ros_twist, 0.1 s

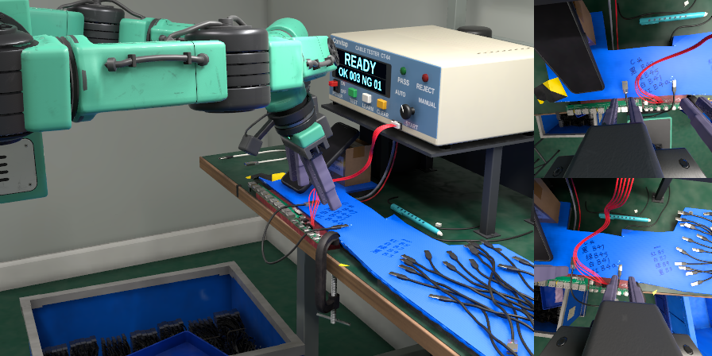R 577 73 56, 41 0 -91, 0 -100 0, 18. L 588 196 54, 12 0 -99, 0 -100 0, 18. Camera -1 -948 497, 40 86 -33, 91 -42 -1

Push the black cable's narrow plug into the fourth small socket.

right_twist: {linear: {x: 0.029, y: 0.017, z: -0.043}, angular: {x: 0.01, y: -0.19, z: 0.01}}
right_gripper: {position: 0.018}
left_twist: {linear: {x: 0.030, y: -0.011, z: -0.044}, angular: {x: 0.00, y: 0.00, z: 0.00}}
left_gripper: {position: 0.018}
